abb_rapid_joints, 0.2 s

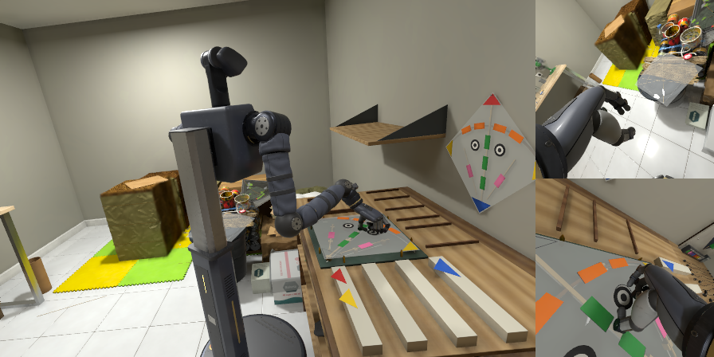R joints -15 13 16 112 -21 -87 69, 343 -468 875, 0 -4 -100, 15 -99 4, 28, tips 16 17 107, 16 77 108, 6 44 74, -10 40 66, -21 39 59. L joints 69 77 -83 122 53 -108 134, 400 440 1064, 0 0 -100, 0 -100 0, 33, tips 15 -23 125, 24 -71 126, 6 -71 125, -10 -40 66, -21 -39 59. Torso joints 843. Base. Camera -640 -823 1427, 71 65 -27, 65 -76 -11
T_ROB_R: MoveAbsJ [-14.6,13.0,15.6,111.9,-20.6,-87.0,69.4], vmax, fine, tool0;
T_ROB_R: g_MoveTo 28.0;
T_ROB_R: Set_thumb [15.7,17.2,106.8];
T_ROB_R: Set_index [16.0,76.8,107.8];
T_ROB_R: Set_middle [5.7,43.5,74.5];
T_ROB_R: Set_ring [-9.6,40.3,66.0];
T_ROB_R: Set_little [-21.3,38.9,59.3];
T_ROB_L: MoveAbsJ [69.0,76.8,-83.3,122.4,52.6,-107.8,134.3], vmax, fine, tool0;
T_ROB_L: g_MoveTo 32.6;
T_ROB_L: Set_thumb [14.5,-23.0,124.6];
T_ROB_L: Set_index [23.8,-70.5,125.7];
T_ROB_L: Set_middle [6.5,-70.6,125.3];
T_ROB_L: Set_ring [-9.7,-40.1,66.4];
T_ROB_L: Set_little [-21.0,-39.4,59.2];
Set_torso [842.6];
Set_base [0.0,0.0,0.0];

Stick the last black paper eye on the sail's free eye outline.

T_ROB_R: MoveAbsJ [-14.6,12.9,15.4,111.5,-20.7,-86.7,69.6], vmax, fine, tool0;
T_ROB_R: g_MoveTo 20.3;
T_ROB_R: Set_thumb [16.6,22.4,106.6];
T_ROB_R: Set_index [16.5,71.9,107.8];
T_ROB_R: Set_middle [5.7,43.5,74.6];
T_ROB_R: Set_ring [-9.6,40.3,66.1];
T_ROB_R: Set_little [-21.3,39.1,59.3];
T_ROB_L: MoveAbsJ [69.0,76.6,-83.2,122.4,52.6,-108.0,134.4], vmax, fine, tool0;
T_ROB_L: Set_thumb [14.7,-23.1,124.6];
T_ROB_L: Set_index [23.9,-70.5,125.7];
T_ROB_L: Set_middle [6.5,-70.2,125.4];
T_ROB_L: Set_ring [-9.8,-40.0,66.1];
T_ROB_L: Set_little [-20.8,-39.3,59.2];
